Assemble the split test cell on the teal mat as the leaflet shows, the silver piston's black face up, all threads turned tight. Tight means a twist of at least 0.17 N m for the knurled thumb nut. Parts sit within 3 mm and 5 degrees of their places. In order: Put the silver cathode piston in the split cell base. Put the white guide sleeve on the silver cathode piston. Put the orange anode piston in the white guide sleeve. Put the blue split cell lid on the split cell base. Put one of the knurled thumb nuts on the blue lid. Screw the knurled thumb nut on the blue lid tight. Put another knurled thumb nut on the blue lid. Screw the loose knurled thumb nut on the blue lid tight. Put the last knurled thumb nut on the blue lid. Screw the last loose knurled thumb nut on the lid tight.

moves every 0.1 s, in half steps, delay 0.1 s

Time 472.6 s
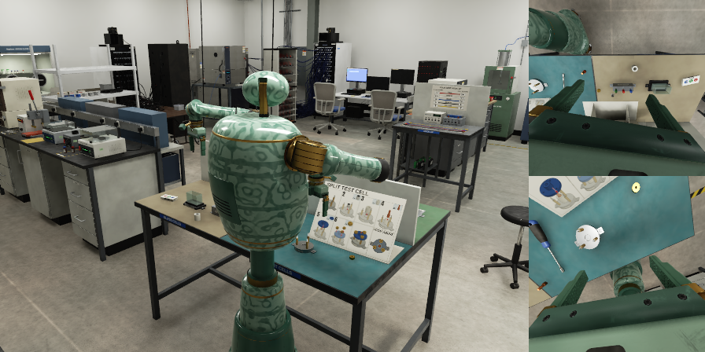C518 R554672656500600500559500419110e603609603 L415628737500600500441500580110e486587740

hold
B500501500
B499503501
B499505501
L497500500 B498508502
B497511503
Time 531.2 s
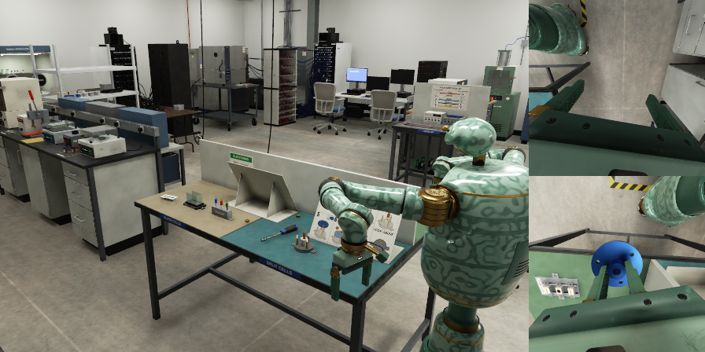C518 R711692708500600501463501407029e777620681 L562664494500600500419500441110e557616566

R603492454499480499500
R596492461499480499500
R587492466499482499500e558536411
R570494473499486499500
R548496482499490499500
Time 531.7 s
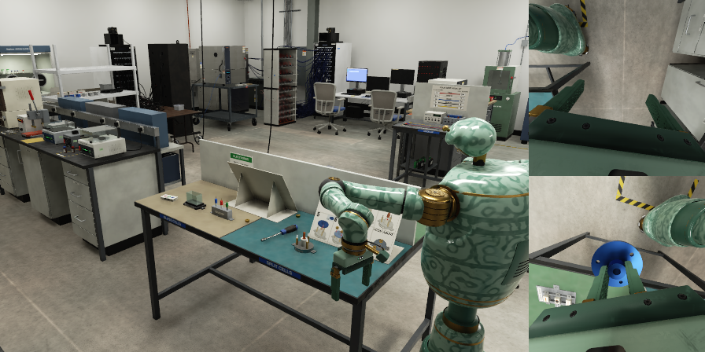C518 R736690696500600501479501402029e798628658 L562664494500600501419500441110e557616566

R526500490499494499500
hold
hold
hold
R501498499
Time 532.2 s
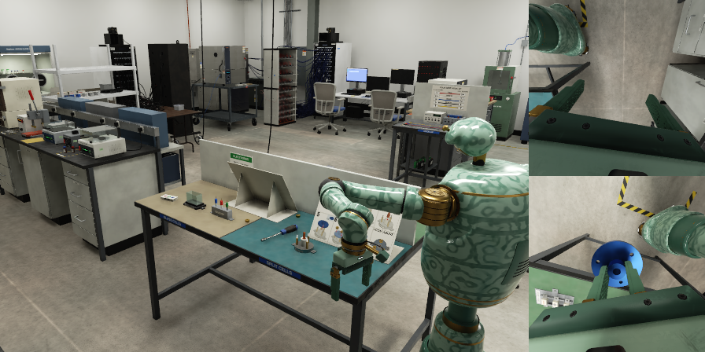C518 R743690693500600500484500401029e801630651 L562664494500600500419500441110e557616566

B499503499
B496508497
B493515495
B490521494
B487526492
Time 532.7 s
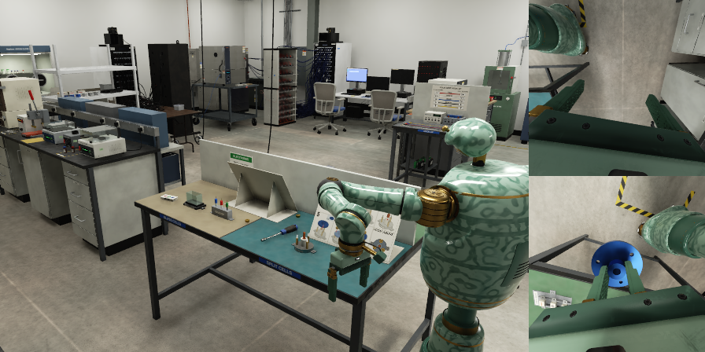C518 R742690689500600500483500401029e800630647 L559664492500600500419500442110e555616564

B485531490
B483536488
B482538488
B481539487
B481540487
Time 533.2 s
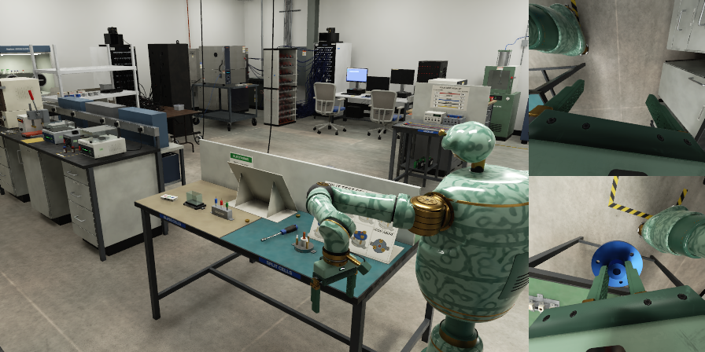C518 R736690669500600500479500402029e794630627 L546664479500600500416500445110e546616552

B481540487
B482538488
B482536489
B484532490
B487528491
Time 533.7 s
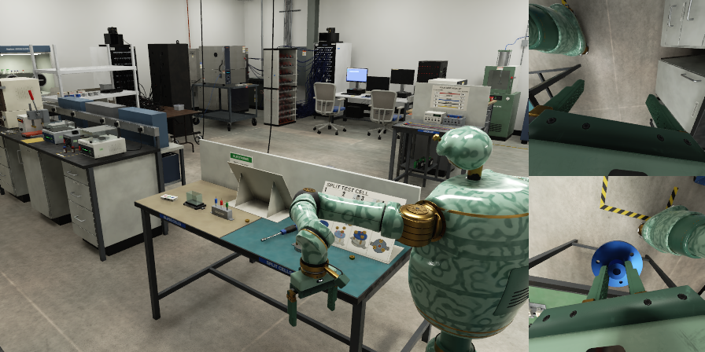C518 R730689648500600500475500403029e785630602 L532664466500600501414500449110e534616539

B490523493
B492516495
B495509497
B498504498
B500504496
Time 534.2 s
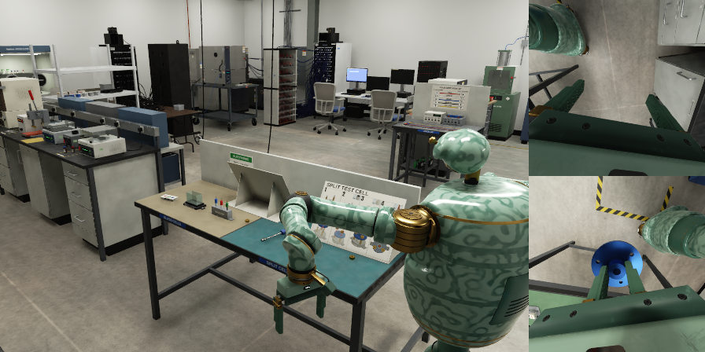C518 R726689638500600500473500404029e780630590 L525664461500600501413500451110e528616533

B500507492
B500512487
B501516483
B501521477
B501526472
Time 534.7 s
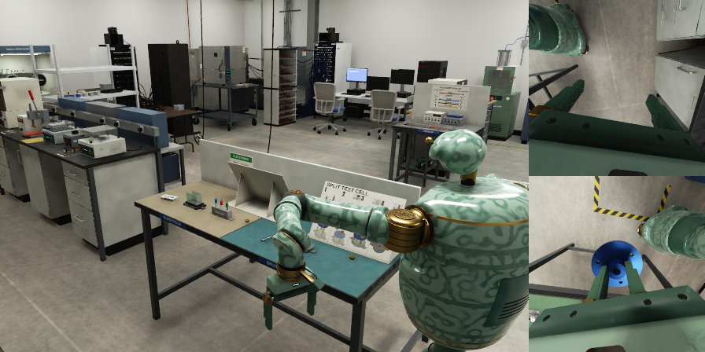C518 R726689632500600500469500405029e778630583 L517664464500600501411500455110e524616535

B502530468
B502534464
B502538459
B502541456
B503544453
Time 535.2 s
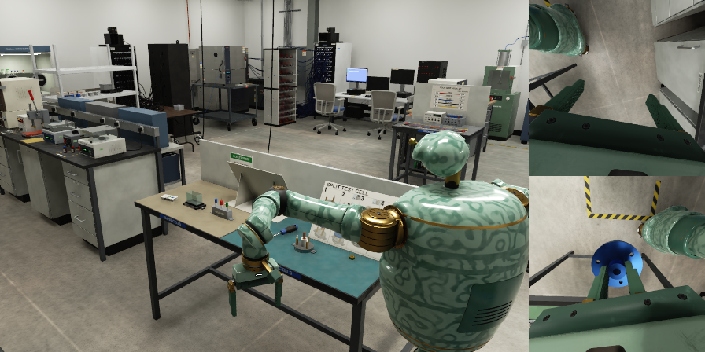C518 R723689616500600500457500410029e769630561 L494664476500600501406500466110e511616544

B503548449
B503550447
B504551445
B504553443
B504555440
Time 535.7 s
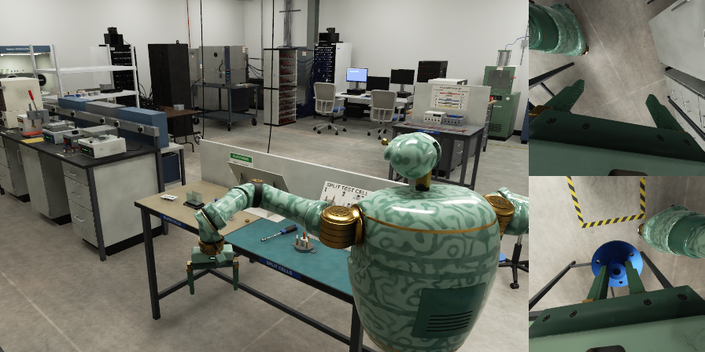C518 R715689591500600500440500420029e750630530 L463664498500600501401500485110e494616562

B504556440
B504557439
B504557438
B504556439
B504556440
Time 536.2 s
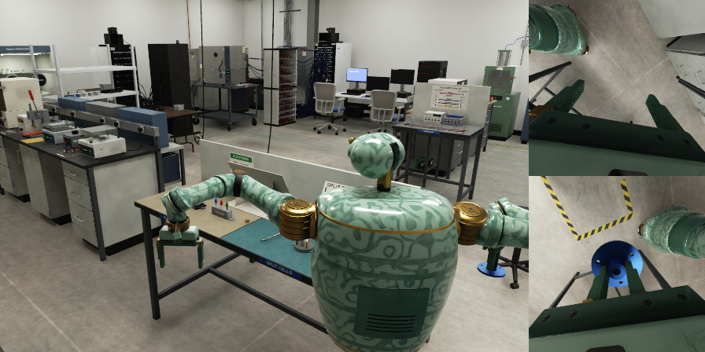C518 R701689566500600500424500435029e722630499 L434664530500600501400500507110e478616586

B504556441
B504553444
B504551445
B503549447
B503546450
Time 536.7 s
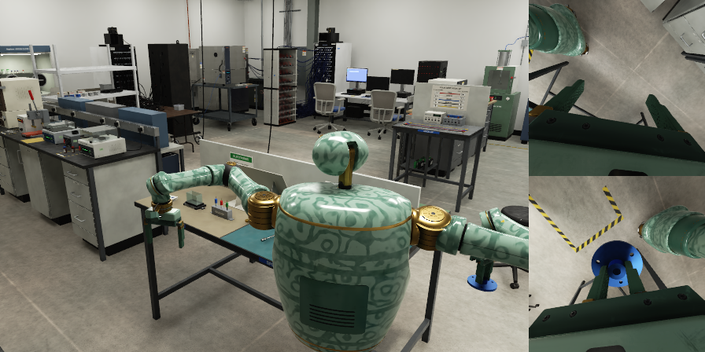C518 R682689546500600500412500452029e688630475 L414664566500600500404500528110e468616612

B503544453
B502540458
B502537460
B502532465
B501528470
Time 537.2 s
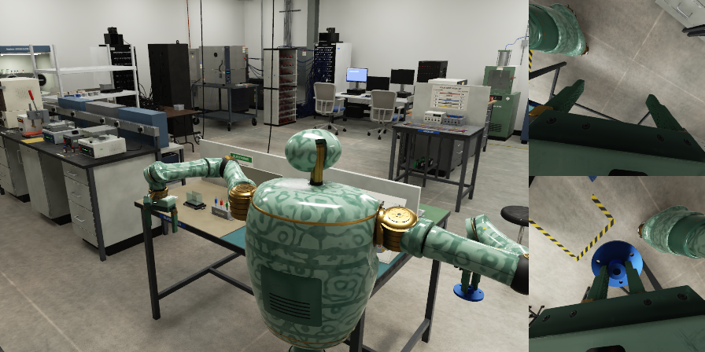C518 R665689533500600500406500467029e659630462 L404664596500600500410500543110e464616633

B501525474
B501520479
B500515484
B500510489
B500506494
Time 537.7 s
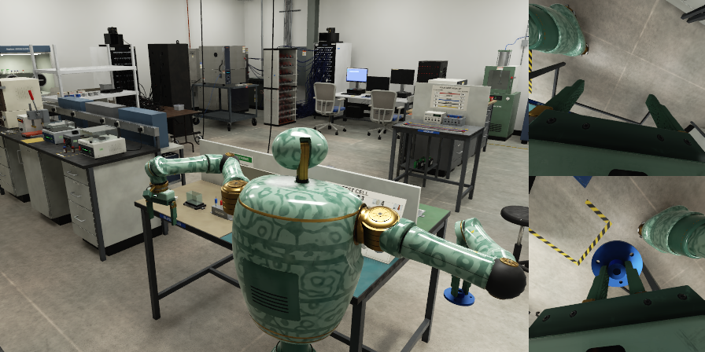C518 R656689528500600500403500474029e642630457 L400664612500600500413500550110e464616645

B501504498
B502506500
B505512500
B507519500
B510526500
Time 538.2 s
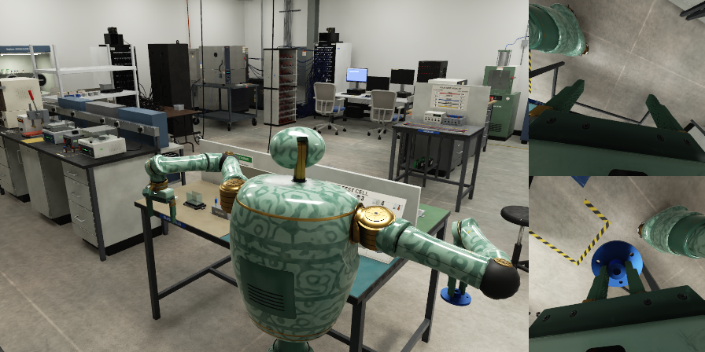C518 R653690530500600500403500475029e638630459 L398664615500600501414500550110e462616648

B512534500
B514539500
B517546500
B519550500
B520556500
